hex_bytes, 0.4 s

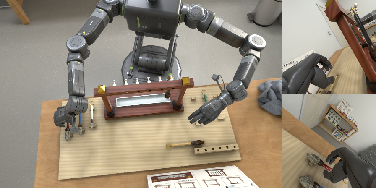R -383 1044 310, 0 100 0, -100 0 -9, 25, tips 15 27 124, 24 67 125, 6 67 125, -10 40 66, -21 39 59. L 224 952 304, -53 81 -25, 62 58 53, 23, tips 15 -28 124, 23 -66 125, 6 -66 125, -10 -40 66, -22 -39 60. Base. Camera 1090, -1 91 41, 100 2 0

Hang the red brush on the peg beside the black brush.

7FD80285E800800800C238058108088007FA8088007F77FB7FE7FF7EA80180180F800800800800800800C42800800800800800800800800800800800800800800800800800800
